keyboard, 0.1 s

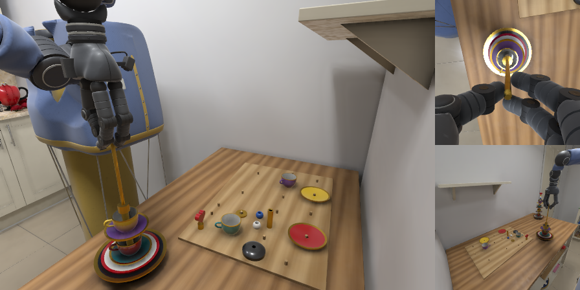R -224 148 448, 1 100 0, 78 0 -62, 0, tips 0 -13 176, 15 13 178, -15 5 175. Base. Camera 475, 0 35 94, 100 1 0

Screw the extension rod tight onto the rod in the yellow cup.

> z13 index 0 -2 0 middle 0 2 0
